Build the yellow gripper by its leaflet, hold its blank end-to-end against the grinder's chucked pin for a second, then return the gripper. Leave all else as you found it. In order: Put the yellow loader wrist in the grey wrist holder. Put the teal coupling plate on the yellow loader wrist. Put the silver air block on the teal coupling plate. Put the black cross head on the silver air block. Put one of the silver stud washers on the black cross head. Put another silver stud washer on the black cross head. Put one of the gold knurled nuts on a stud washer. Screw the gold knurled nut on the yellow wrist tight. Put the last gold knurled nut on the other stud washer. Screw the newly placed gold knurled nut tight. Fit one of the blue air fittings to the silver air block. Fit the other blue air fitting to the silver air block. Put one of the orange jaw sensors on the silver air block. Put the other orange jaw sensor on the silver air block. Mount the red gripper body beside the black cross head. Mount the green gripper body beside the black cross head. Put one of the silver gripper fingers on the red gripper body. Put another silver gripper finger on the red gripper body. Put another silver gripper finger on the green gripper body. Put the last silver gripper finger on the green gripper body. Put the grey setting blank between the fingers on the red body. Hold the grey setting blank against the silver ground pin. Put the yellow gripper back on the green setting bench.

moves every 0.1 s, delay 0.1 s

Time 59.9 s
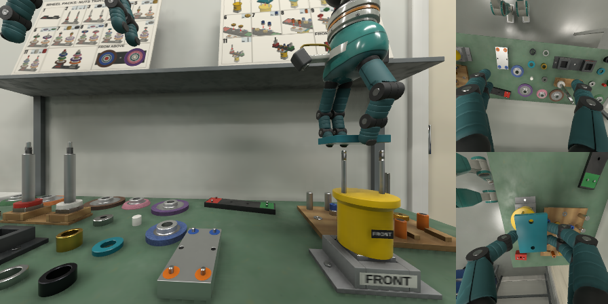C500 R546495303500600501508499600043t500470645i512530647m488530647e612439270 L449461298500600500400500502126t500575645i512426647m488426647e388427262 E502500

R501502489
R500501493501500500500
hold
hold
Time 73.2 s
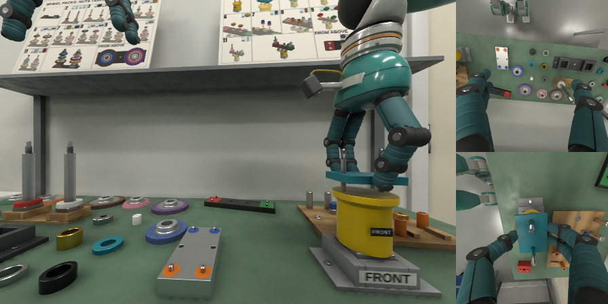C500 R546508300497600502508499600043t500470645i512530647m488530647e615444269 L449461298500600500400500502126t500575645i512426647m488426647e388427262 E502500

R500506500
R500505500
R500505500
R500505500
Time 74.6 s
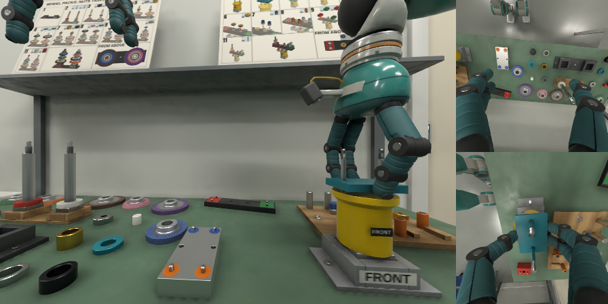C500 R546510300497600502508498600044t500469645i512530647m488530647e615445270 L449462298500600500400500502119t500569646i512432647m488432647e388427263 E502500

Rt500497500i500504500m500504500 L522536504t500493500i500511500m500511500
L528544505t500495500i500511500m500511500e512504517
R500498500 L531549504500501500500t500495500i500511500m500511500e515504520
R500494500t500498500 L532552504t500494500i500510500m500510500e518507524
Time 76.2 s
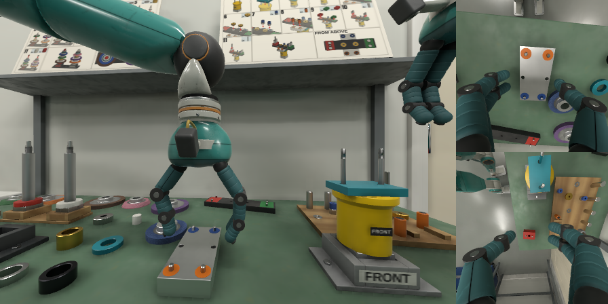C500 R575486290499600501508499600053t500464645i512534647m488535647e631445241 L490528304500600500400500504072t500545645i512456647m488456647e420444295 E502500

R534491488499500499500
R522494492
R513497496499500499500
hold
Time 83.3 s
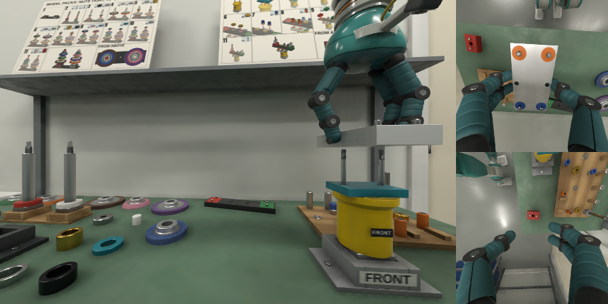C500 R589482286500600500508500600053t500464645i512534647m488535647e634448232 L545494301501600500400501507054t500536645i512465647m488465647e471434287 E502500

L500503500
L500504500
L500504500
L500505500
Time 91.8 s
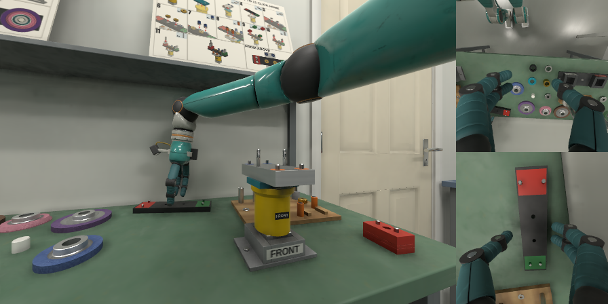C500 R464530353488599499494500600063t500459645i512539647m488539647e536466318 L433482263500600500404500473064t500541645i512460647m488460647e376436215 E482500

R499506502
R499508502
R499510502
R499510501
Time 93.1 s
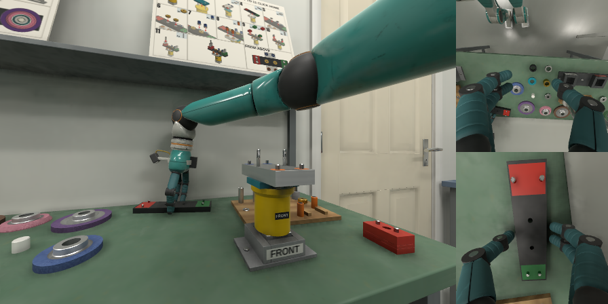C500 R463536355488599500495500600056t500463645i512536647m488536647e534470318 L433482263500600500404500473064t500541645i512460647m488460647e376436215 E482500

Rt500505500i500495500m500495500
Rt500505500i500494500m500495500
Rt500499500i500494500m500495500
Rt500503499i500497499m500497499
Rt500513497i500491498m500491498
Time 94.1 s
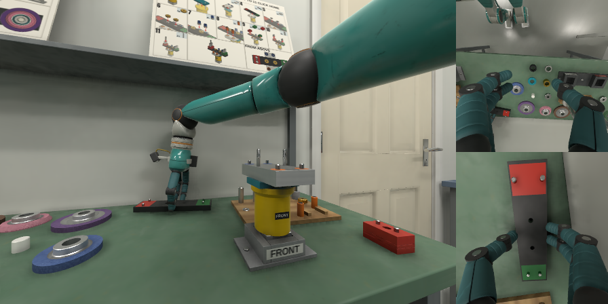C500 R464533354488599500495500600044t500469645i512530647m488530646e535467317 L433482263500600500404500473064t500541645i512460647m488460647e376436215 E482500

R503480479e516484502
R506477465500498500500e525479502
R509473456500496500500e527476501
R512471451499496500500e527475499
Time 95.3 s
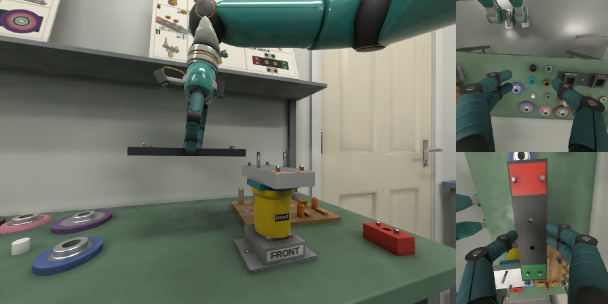C500 R488495321488599498479499598044t500468645i512530647m488530646e571443313 L433483262501600500404500473064t500541645i512460647m488460647e376436215 E482500

R555493498499495500500
R552499498
R541501498500498499500
R526501499e524500488
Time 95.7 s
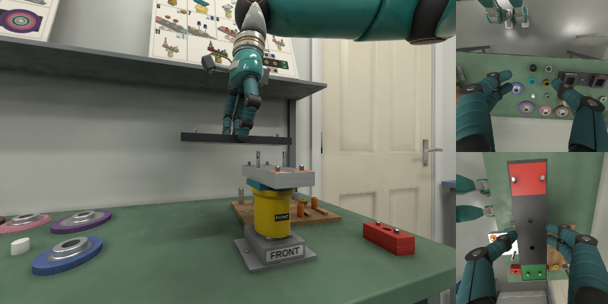C500 R508492320487599497474499597044t500468645i512530647m488530646e587444309 L433483262501600500404500473064t500541645i512460647m488460647e375436215 E482500

R514501500
hold
hold
hold
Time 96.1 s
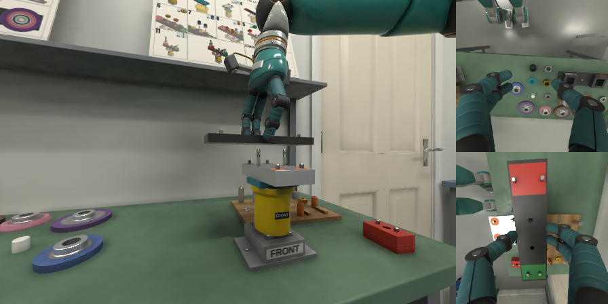C500 R515492320488599497473499596044t500468645i512530647m488530646e594444305 L433482263500600500404500473064t500541645i512460647m488460647e376436215 E482500

hold
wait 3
R501500498
R502500495
R504500491
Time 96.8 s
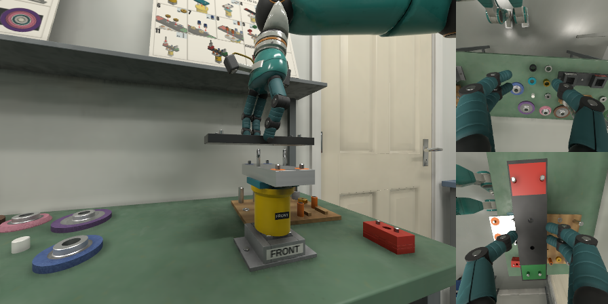C500 R516493319488599497473500596044t500468645i512530647m488530646e594444305 L433482263500600500404500473064t500541645i512460647m488460647e376436215 E482500

R505500487
R505501485
R505501486500501500500
R504501490
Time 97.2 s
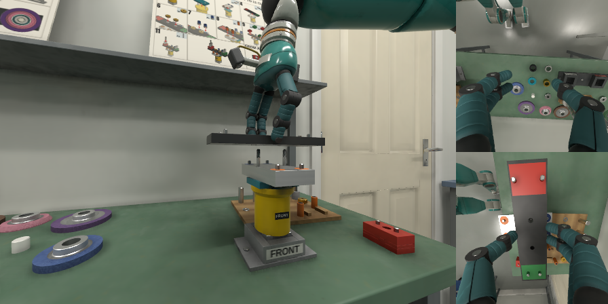C500 R518493314488599497473499596044t500468645i512530647m488530646e597444304 L433482263500600500404500473064t500541645i512460647m488460647e376436215 E482500

R503500494
hold
hold
R500500500
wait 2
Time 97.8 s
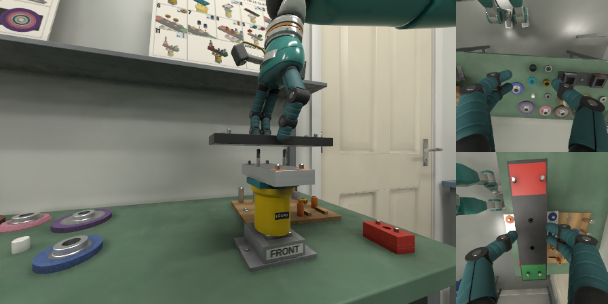C500 R519494311488599497474499597044t500468645i512530647m488530646e599444303 L433482263500600500404500473064t500541645i512460647m488460647e376436215 E482500

hold
R500500500
R500502500
R500503500
R500504500
R500504500
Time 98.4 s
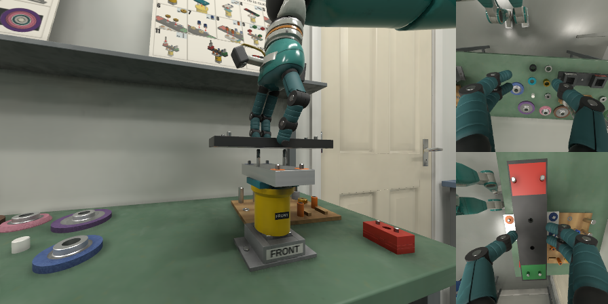C500 R519494311488599497474500597044t500468645i512530647m488530646e599444303 L433482263500600500404500473064t500541645i512460647m488460647e376436215 E482500

R500504500
R500505499
R500505499
R500505500
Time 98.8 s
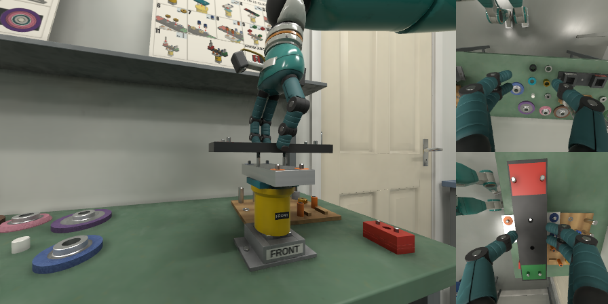C500 R519497311488599497474499597044t500468645i512530647m488530646e599445303 L433482263500600500404500473064t500541645i512460647m488460647e376436215 E482500

R500505500501500500500
R500505500
R500504500
R500505500
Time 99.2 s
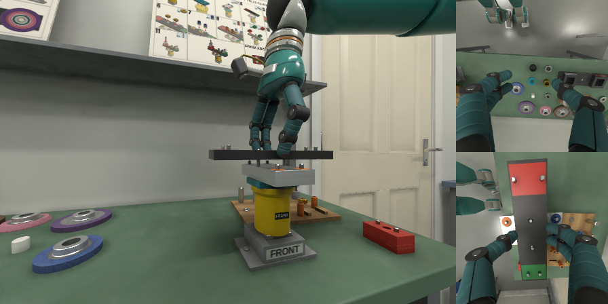C500 R519499311488599498474499597044t500468645i512530647m488530646e599446303 L433482263500600500404500473064t500541645i512460647m488460647e376436215 E482500

R500505500
R500505500
R500504500
R500503500
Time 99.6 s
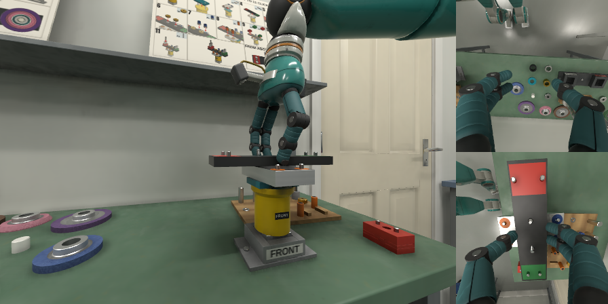C500 R519501311488599498474499597044t500468645i512530647m488530646e599446304 L433482263500600500404500473064t500541645i512460647m488460647e376436215 E482500

R500502500
hold
R500499500
hold
R500500500
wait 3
Rt500514497i500489498m500489498
R500499500t500502500i500498500m500498500
Rt500499500i500501500m500501500
Rt500498500i500502500m500502500
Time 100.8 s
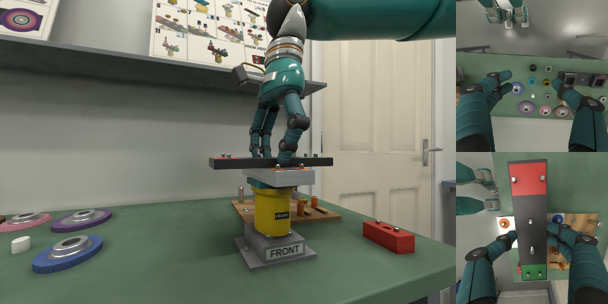C500 R519502311488599498474499597048t500466645i512532647m488532647e599447304 L433482263500600500404500473064t500541645i512460647m488460647e376436215 E482500

Rt500497500i500503500m500503500
Ri500503500m500503500
R500497500t500498500
R500493500i500502500m500502500
R500487500
R500484500
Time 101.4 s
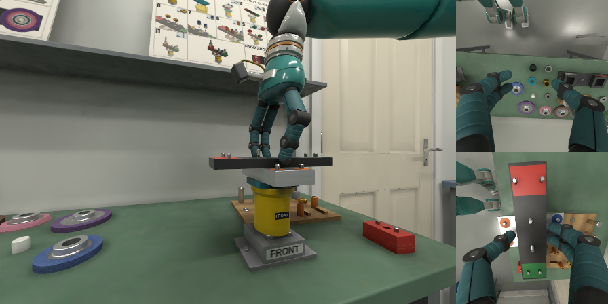C500 R519499311488599498474499597054t500464645i512535647m488535647e599446303 L433482263500600500404500473064t500541645i512460647m488460647e376436215 E482500

R500486500
R500490500
R500495500
hold
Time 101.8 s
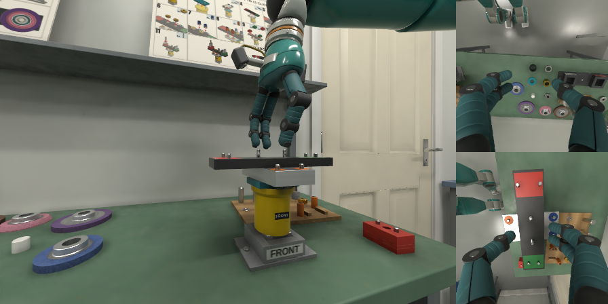C500 R519494311488599498474499597054t500464645i512535647m488535647e599444303 L433482263500600500404500473064t500541645i512460647m488460647e376436215 E482500

hold
Rt500499500i500501500m500501500
Rt500494502i500506501m500506501
Rt500481504i500519503m500518503
Rt500471502i500530501m500530501
Rt500469499i500530499m500530499
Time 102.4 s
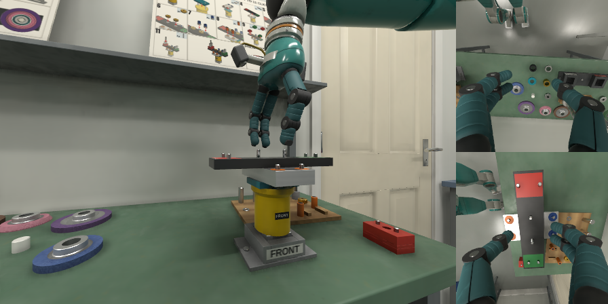C500 R519494311488599498474499597068t500457648i512542648m488542648e599444303 L433482263500600500404500473064t500541645i512460647m488460647e376436215 E482500

Rt500480497i500521497m500521497
Rt500489497i500511498m500512498
hold
Ri500502499
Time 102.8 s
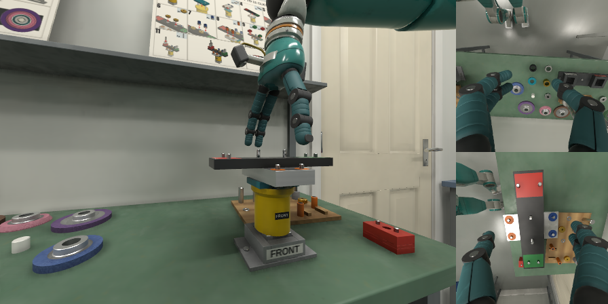C500 R519494311488599498474499597126t500427647i512572647m488572647e599444303 L433482263500600500404500473064t500541645i512460647m488460647e376436215 E482500

R501500500500499500500t500504500i500496500m500496500
R505500503500496500500t500512500i500488500m500487500
R511500507500492500500
R521501515500484499500t500510499i500490499m500490499
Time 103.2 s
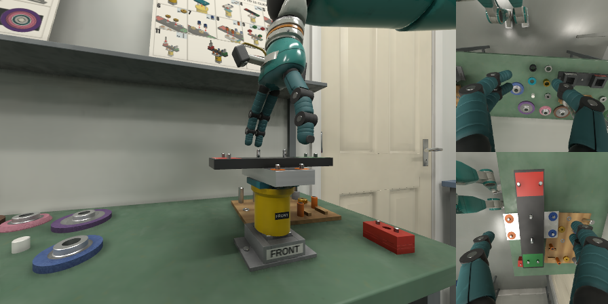C500 R519494312488599498471499596121t500431646i512568647m488569648e599445303 L433482263500600500404500473064t500541645i512460647m488460647e376436215 E482500

R529502521500477498500t500507499i500490499m500490499
R532504525501475498500t500506500i500490500m500490500
R529506526501475499500t500505500i500488500m500489500
R520510524501477499500t500506500i500488498m500488498
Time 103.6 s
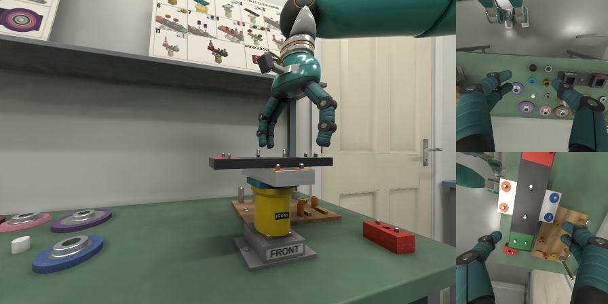C500 R532495321491600495441499581094t500442646i512553647m488553647e607449299 L433482263500600500404500473064t500541645i512460647m488460647e375436215 E482500

R510514522501480499500t500507500i500489495m500489495e499505503
R498519520501480498500t500508500i500488488m500488489e489503510
R488524520501477498500t500509499i500487486m500487486
R478531522502472499500t500509495i500489489m500489489
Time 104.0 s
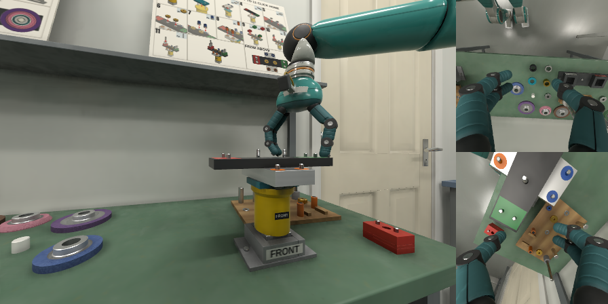C500 R535501330494600493421500561073t500449646i512539641m488540642e605450301 L433482263500600500404500473064t500541645i512460647m488460647e375436215 E482500

R471538523502467499500t500509492i500490495m500490494
R467541522503464499500t500509488i500491498m500490498
R466541521503464500500t500512488i500488499m500488499
R470537518503467500500t500510492i500495500m500495500
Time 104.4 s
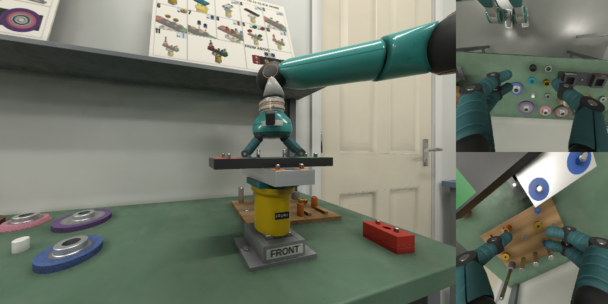C500 R524516339499600494402500519047t500462638i512526631m488526631e592458311 L433482263500600500404500473064t500541645i512460647m488460647e376436215 E482500

R475532514502472500500t500508496i500495500m500495500e471514513
R483522509502481500500t500506499i500497500m500497500e482508507
R490513506502488501500t500505500
R496507502501494501500t500508500
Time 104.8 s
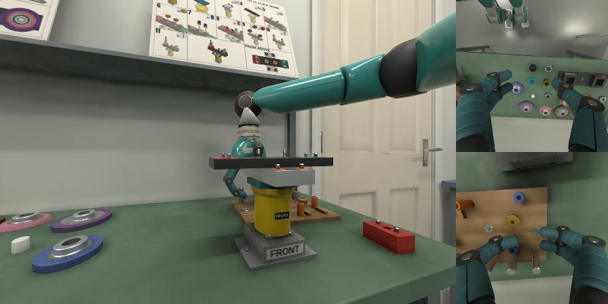C500 R513530345502600496402501478029t500473629i512518631m488518631e580464317 L433482263500600500404500473064t500541645i512460647m488460647e376436215 E482500

Rt500506500
R500500500t500505500
Rt500500499i500499500m500499500
Rt500502498i500497499m500497499
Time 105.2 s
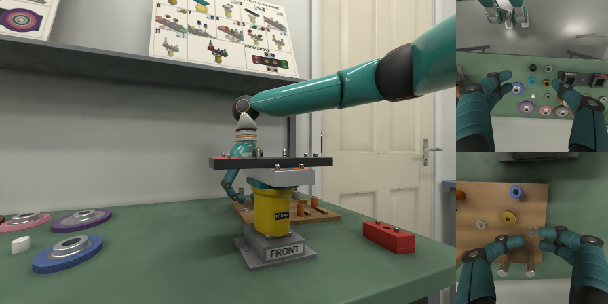C500 R512531346501600497404500473019t500480630i512517630m488517630e579466318 L433482263500600500404500473064t500541645i512460647m488460647e376436215 E482500

Rt500501500i500499500m500499500
Ri500501500m500501500
Rt500501501
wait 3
R500501500
R500502500
R499503500
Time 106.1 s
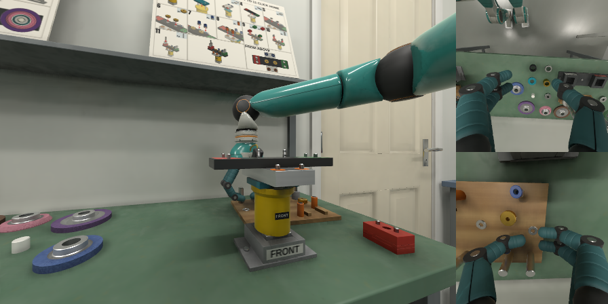C500 R512531346501600497404500473018t500482629i512517630m488517630e579466318 L433482263500600500404500473064t500541645i512460647m488460647e376436215 E482500

R499504500
R500505500
R500506500
R499505500
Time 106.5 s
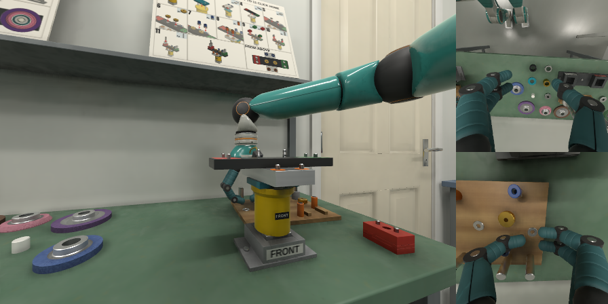C500 R512533346501600497404500473018t500482629i512517630m488517630e579466318 L433482263500600500404500473064t500541645i512460647m488460647e376436215 E482500

R499505500
R500506500
R500506500
R500506500
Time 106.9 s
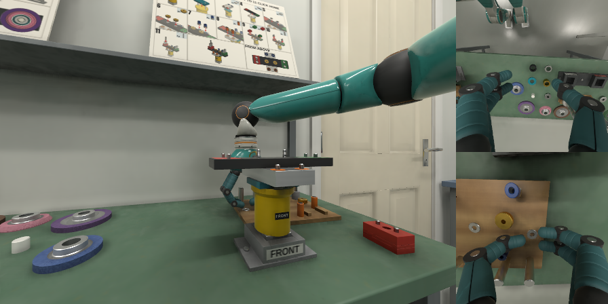C500 R512536346501600497404500473018t500482629i512517630m488517630e579468318 L433482263500600500404500473064t500541645i512460647m488460647e376436215 E482500

R500505500
R501505500
R500505500
R500505500
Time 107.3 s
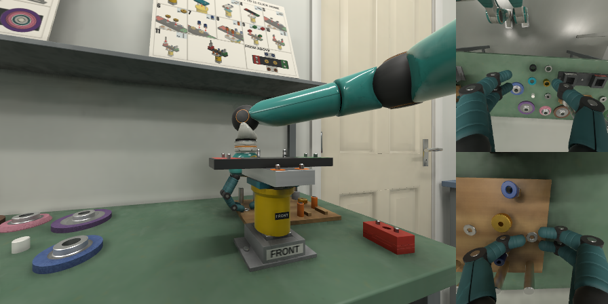C500 R512538346501600497404500473018t500482629i512517630m488517630e579469318 L433482263500600500404500473064t500541645i512460647m488460647e376436215 E482500

R500500500m500500501
hold
hold
hold
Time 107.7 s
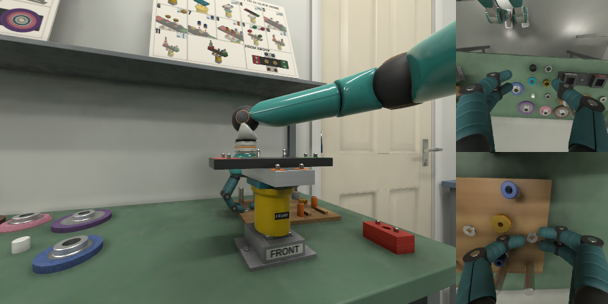C500 R512538346501600497404500473018t500482629i512517630m488517630e579469318 L433482263500600500404500473064t500541645i512460647m488460647e376436215 E482500

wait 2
Rt500505500i500496500m500495500
R500501500500500499500
Ri500496500
Rt500503500i500495500m500495500
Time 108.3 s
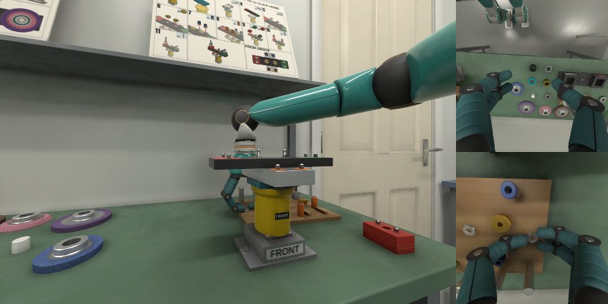C500 R512538346501600497404500473011t500486629i512514630m488514630e578469318 L433482263500600500404500473064t500541645i512460647m488460647e376436215 E482500

Rt500503500
Rt500498500i500495500m500500501
Ri500495500m500501500
Ri500494500
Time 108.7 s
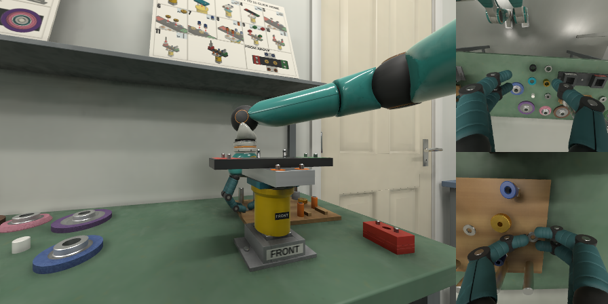C500 R512538346501600497404501473008t500486630i512510631m488512631e578469318 L433482263500600500404500473064t500541645i512460647m488460647e376436215 E482500

Ri500495500
Rt500503499i500500499m500498500
Rt500505498i500499498m500496499
hold
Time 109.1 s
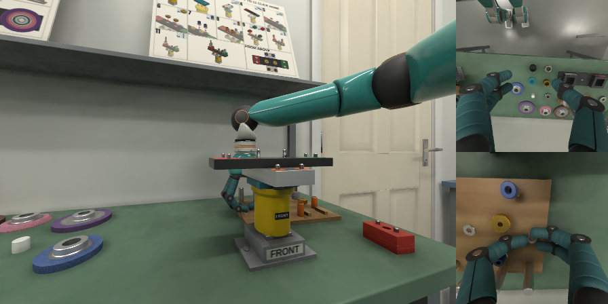C500 R512538346501600497404501473007t500486629i512506630m488513630e578469318 L433482263500600500404500473064t500541645i512460647m488460647e376436215 E482500

hold
hold
R500498500
R500496500
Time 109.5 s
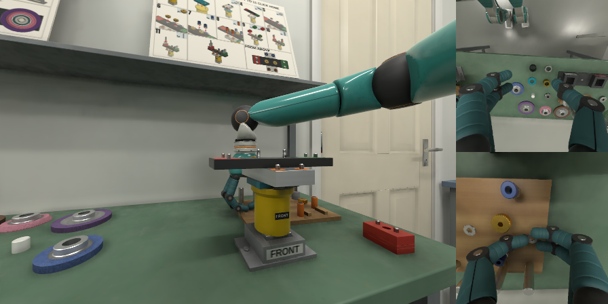C500 R512538346502600497404501473006t500486629i512506630m488513631e578469318 L433482263500600500404500473064t500541645i512460647m488460647e376436215 E482500

R500494500
R500491500
R500488500500501500500
R501485499500502500500
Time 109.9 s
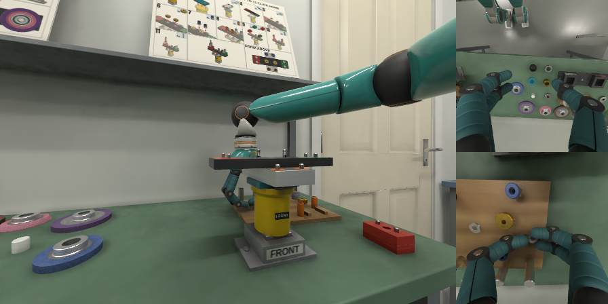C500 R512535346502600497404501473006t500486629i512506630m488513631e579468318 L433482263500600500404500473064t500541645i512460647m488460647e376436215 E482500

R504477494500508500500
R507466488500515500500
R512457481500521500500
R514453476500524500500e522473487
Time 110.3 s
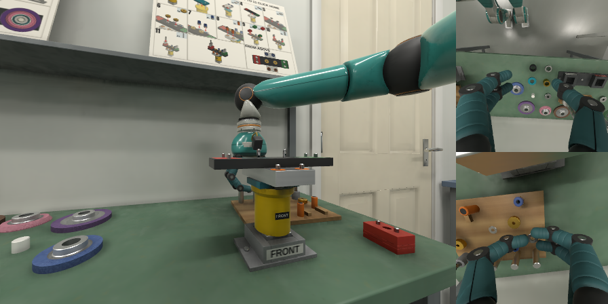C500 R514523343501600497401501489006t500486629i512506630m488513631e582463317 L433482263500600500404500473064t500541645i512460647m488460647e376436215 E482500

R514454475499524500500i500500501m500495497
R513457476499522500500
R512466475499519500500
R512476472499517500500
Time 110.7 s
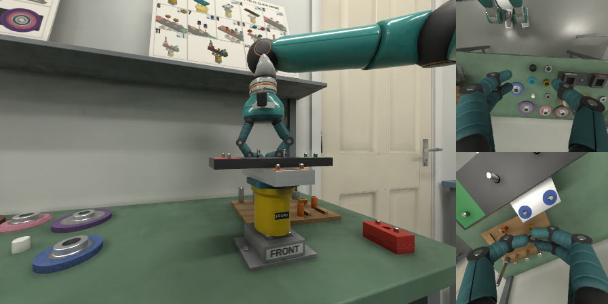C500 R520504332500600497403500523006t500486629i512506630m488513631e590453311 L433482263501600500404500473064t500541645i512460647m488460647e376436215 E482500

R512485468499517500500
R510491466499516500500
R507496472499512500500
R504499483500507500500
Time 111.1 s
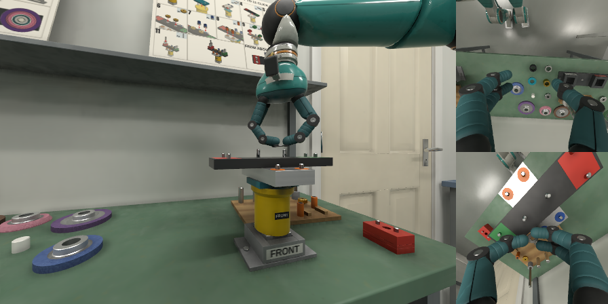C500 R525498318499600497411500545006t500486629i512506630m488513631e597449306 L433482263501600500404500473064t500541645i512460647m488460647e375436215 E482500

R501500492
R500500498499501500500
hold
hold
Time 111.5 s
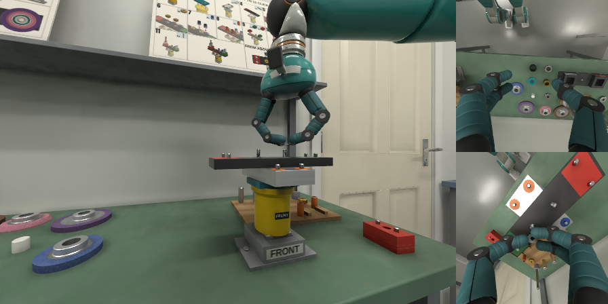C500 R526498315499600497413500550006t500486629i512506630m488513631e599448304 L433482263500600500404500473064t500541645i512460647m488460647e376436215 E482500

hold
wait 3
R499500499
R499500498501500500500e498496499
R498501497
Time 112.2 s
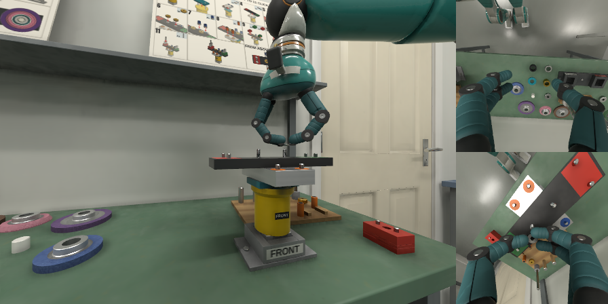C500 R526498315499600497413501549006t500486629i512506630m488513631e599448304 L433482263500600500404500473064t500541645i512460647m488460647e376436215 E482500

R498501496501500499500
R498502495502500499500
R498502496
R498502496501500500500
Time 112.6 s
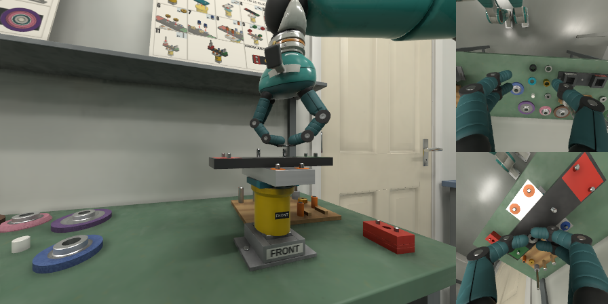C500 R525498313500600499413500550006t500486629i512506630m488513631e598447304 L433482263500600500404500473064t500541645i512460647m488460647e376436215 E482500

R498503497
R499505499
R500506500
R500506500
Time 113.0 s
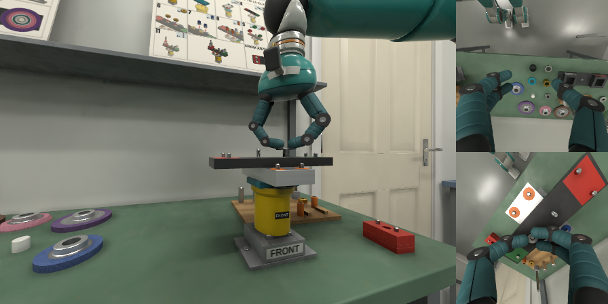C500 R524500312500600500413500549006t500486629i512506630m488513631e598447305 L433482263500600500404500473064t500541645i512460647m488460647e376436215 E482500

R500506500
R500506500
R500505500
R500504500
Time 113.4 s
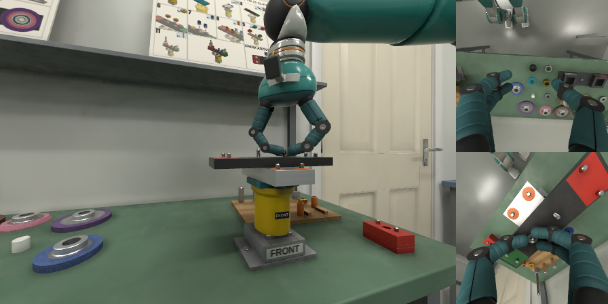C500 R524503312500600500413500550006t500486629i512506630m488513631e598448305 L433482263500600500404500473064t500541645i512460647m488460647e376436215 E482500

R500504500
R500500500
hold
hold
